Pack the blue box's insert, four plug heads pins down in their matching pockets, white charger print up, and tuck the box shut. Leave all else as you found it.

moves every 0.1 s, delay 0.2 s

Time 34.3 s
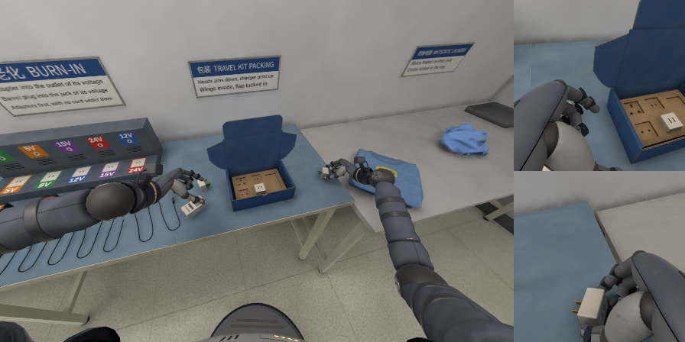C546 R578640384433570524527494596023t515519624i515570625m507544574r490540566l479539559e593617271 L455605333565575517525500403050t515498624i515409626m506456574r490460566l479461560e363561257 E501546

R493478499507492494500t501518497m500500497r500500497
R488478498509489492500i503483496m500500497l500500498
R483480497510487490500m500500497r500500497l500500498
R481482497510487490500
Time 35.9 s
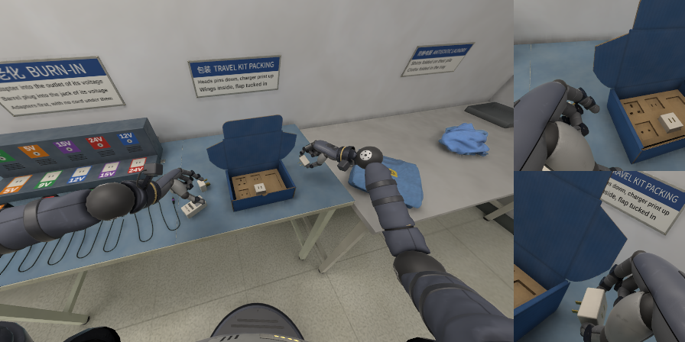C546 R545616379455585526447451569022t515520624i516569625m507545563r490542556l478542551e592613278 L455605333565575517525500403050t515498624i515409626m506456574r490460566l479461560e363561258 E501546

R473494495511486493500
R474495495511487493500
R474496495512487492500
R474497495512487492500
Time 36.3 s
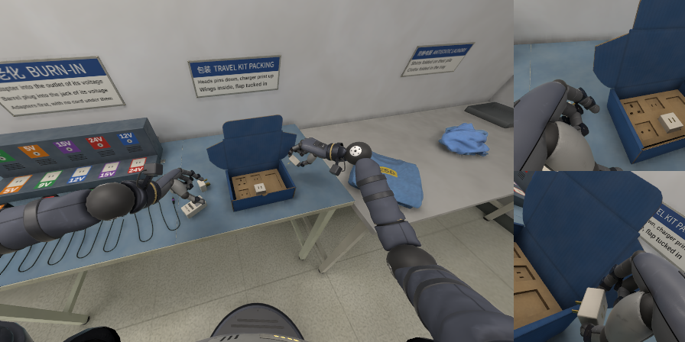C546 R534614377459586531429448548022t515520624i516569625m507545563r490542556l478542551e589612281 L455605333565575517525500403050t515498624i515409626m506456574r490460566l479461560e363561257 E501546

R474498495512487492500
R474498495512487492500
R474499495512488492500
R475501494512489492500
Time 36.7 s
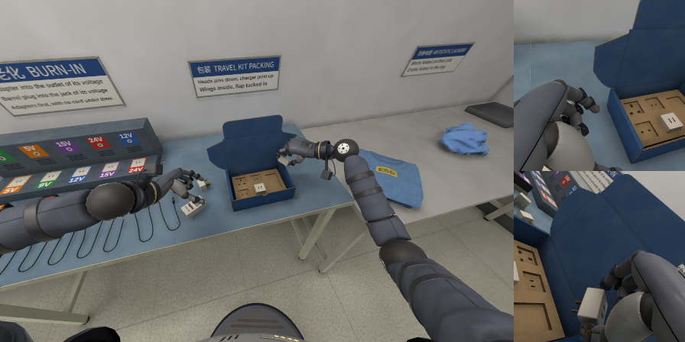C546 R523613376463584539416452523022t515520624i516569625m507545563r490542556l478542551e586611284 L455605333565575517525500403050t515498624i515409626m506456574r490460566l479461560e363561257 E501546

R475501494513489491500
R475502495513489491500
R476504495513489491500
R476506495512489490500
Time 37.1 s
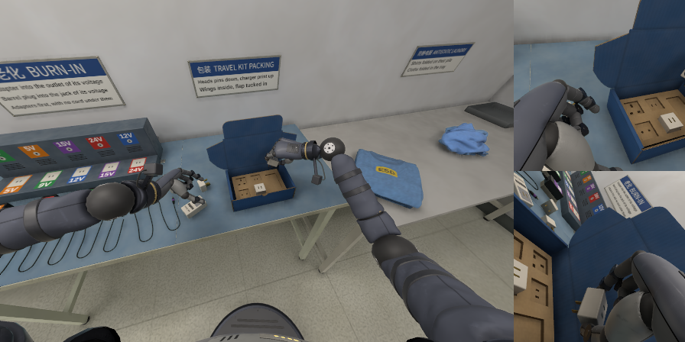C546 R512613374466580549408461500022t515520624i516569625m507545563r490542556l478542551e582611287 L455605333565575517525500403050t515498624i515409626m506456574r490460566l479461560e363561258 E501546

R477508495512490489500
R478510496512491489500
R481512496512491490500
R485515496511491490500
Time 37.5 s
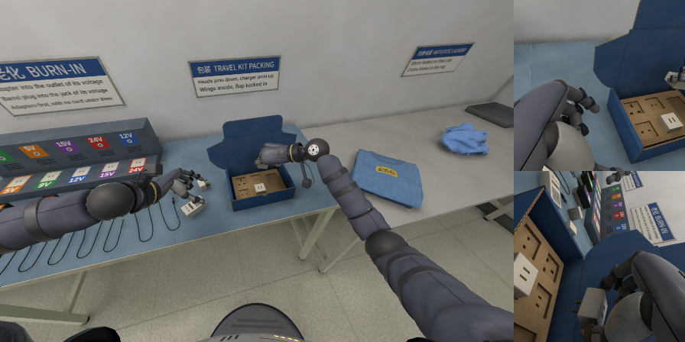C546 R502616372471576559404478480022t515520624i516569625m507545563r490542556l478542551e579611289 L455605333565575517525500403050t515498624i515409626m506456574r490460566l479461560e363561257 E501546

R491517497509493492500
R496515498506496494500
R499509499
R500503500
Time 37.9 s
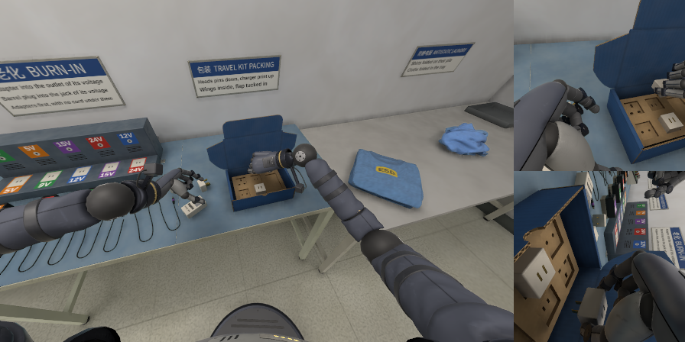C546 R498623372473571566405493469022t515520624i516569625m507545563r490542556l478542551e577611289 L455605333565575517525500403050t515498624i515409626m506456574r490460566l479461560e363561257 E501546

R500500500500500500500
hold
R500501500
R501506500500501500500
R501512500501502500500
R501515500
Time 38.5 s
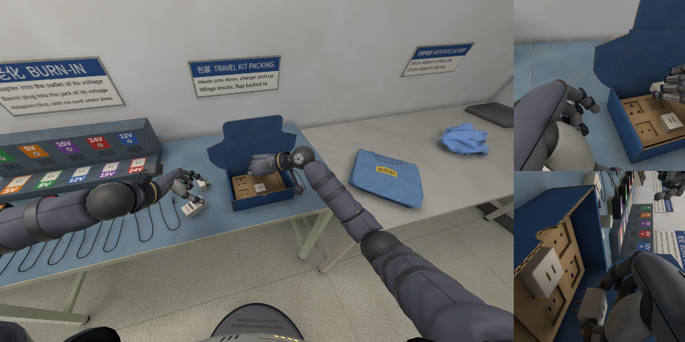C546 R498624372474571566405494469022t515520624i516569625m507545563r490542556l478542551e577612289 L455605333565575517525500403050t515498624i515409626m506456574r490460566l479461560e363561257 E501546

R501514500
R500514500
R500513500
hold
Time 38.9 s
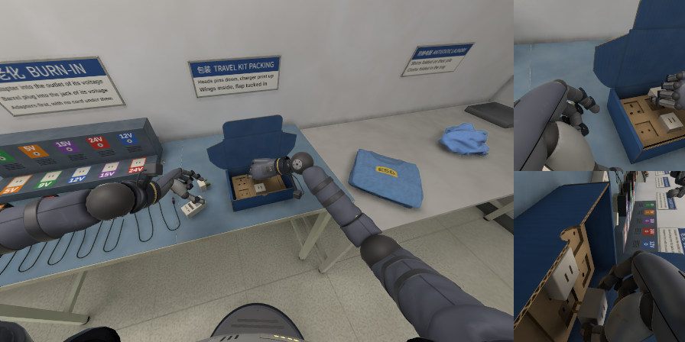C546 R498630372475570567405495470022t515520624i516569625m507545563r490542556l478542551e577614287 L455605333565575517525500403050t515498624i515409626m506456574r490460566l479461560e363561257 E501546

R500502499
hold
hold
R500502500
R500505500
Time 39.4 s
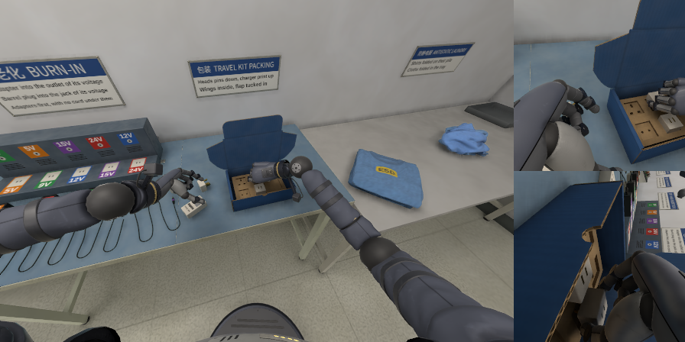C546 R498633372475570567405495470022t515520624i516569625m507545563r490542556l478542551e577614286 L455605333565575517525500403050t515498624i515409626m506456574r490460566l479461560e363561257 E501546

R500506500t503517496r500501500
R500505500501500500500
hold
hold
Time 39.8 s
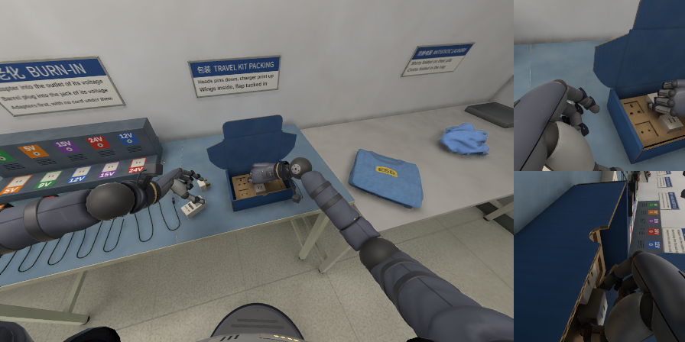C546 R498635372475570567405495470022t516520624i516569625m507545563r490543556l478542551e576615285 L455605333565575517525500403050t515498624i515409626m506456574r490460566l479461560e363561257 E501546

hold
Rt502513498i501487497
Rt501504499i500496499
Rt500499500i500501500
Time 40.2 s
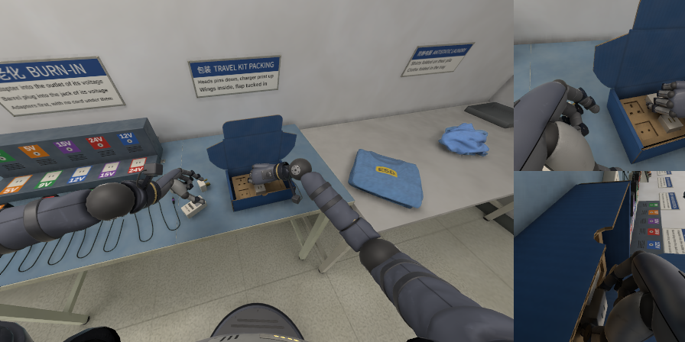C546 R498635372475569568405495470023t515520624i516569625m507545563r490543556l478542551e576615285 L455605333565575517525500403050t515498624i515409626m506456574r490460566l479461560e363561258 E501546

Rt500498500i500502500
Rt501497500i501503500
Rt501496500
Ri500502500
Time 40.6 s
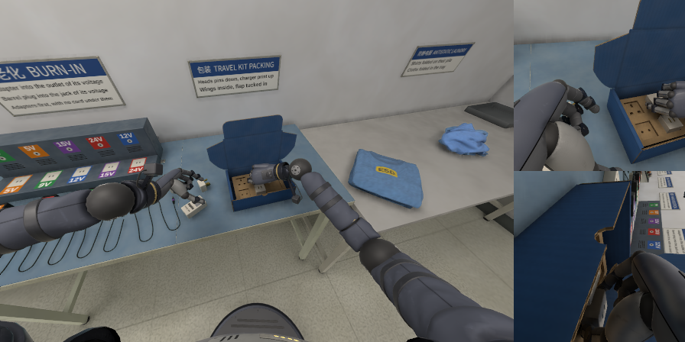C546 R498635372475569568405495470026t514518624i516572625m507545563r490543556l478542551e576615285 L455605333565575517525500403050t515498624i515409626m506456574r490460566l479461560e363561258 E501546

Rt502496500
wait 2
R501499500t502497501
R501492500
R500483500t502498501
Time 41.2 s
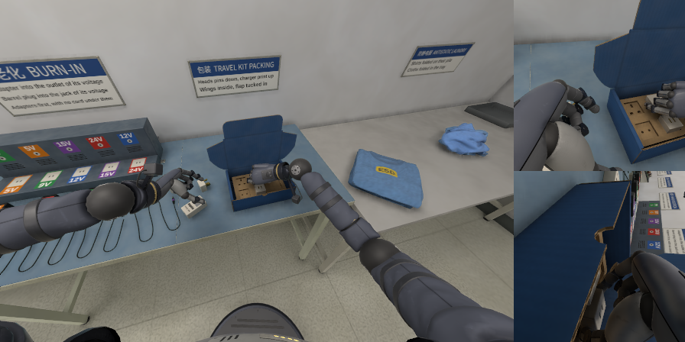C546 R498635372475569568405495470030t514515624i516574625m507545563r490543556l478542551e576615285 L455605333565575517525500403050t515498624i515409626m506456574r490460566l479461560e363561258 E501546

R500473500t500503500i500502500m500499504r500499502l500499501
R500467500m500500506r500500504l501498505
R500465501t499504500m500500506r500499503l500499503e499491510
R500470500m500500506r500498506l501498504
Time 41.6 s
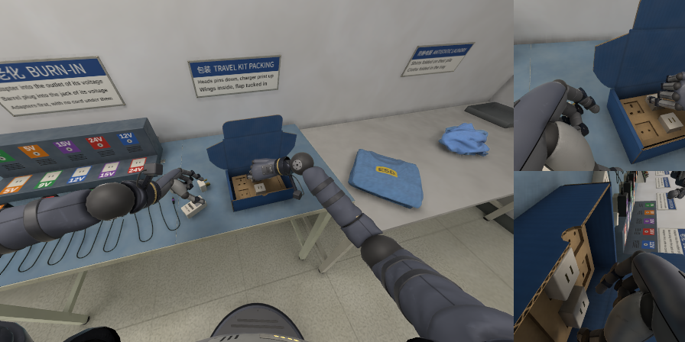C546 R498625372475569568405495470030t516515625i516576625m507544567r490542558l478541553e578612288 L455605333565575517525500403050t515498624i515409626m506456574r490460566l479461560e363561257 E501546

R500482500m500499505l501498503
R500494500r500500503
Rr500500502l500500502
Rr500500502
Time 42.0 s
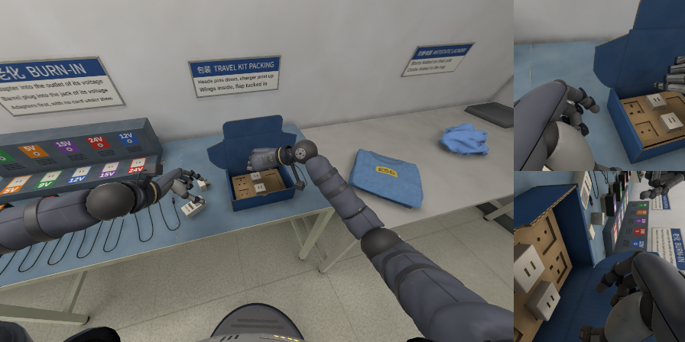C546 R499617372475569567405495470028t515517625i516576625m507543573r490541564l479538558e577610291 L455605333565575517525500403050t515498624i515409626m506456574r490460566l479461560e363561257 E501546

R501500500499501501500t500496500i499504500 Lt500494500i500502499
R504499499496503502500t500488500i499513500l501501501 Lt500488500i500510499
R508497499493505504500t500486500i500515500r500500501 Lt500494500i500511500
R513496498490507505500 Lt500495500i500506500
R516496498487509506500 Lt500496500i500504500
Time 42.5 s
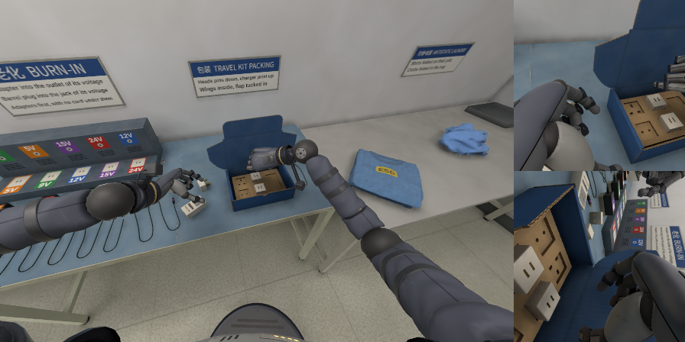C546 R500616372476572565404492473040t515510625i515585626m507543574r490541566l479539559e578610290 L455605333565575517525500403039t515490624i515415625m506456574r490460566l479461560e363561257 E501546

R517496498486510506500i500501500
R516496498486511506500 Li500505500m500500499l500500499
R517496497487512505500 Li499500500m500501500
R518496497487512505500 Lm500501500
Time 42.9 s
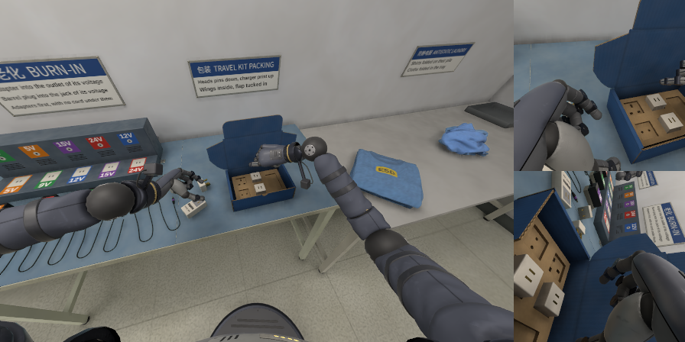C546 R506615370477581554403480489051t515502625i515592626m507543574r490541566l479539560e580610289 L455605333565575517525500403032t515486624i515421625m506456574r490460566l479461560e363561257 E501546

R519495497487512505500 Li500498500
R519495498487512505500
R519495498487513505500 Lm500499500
R519496497488513505500
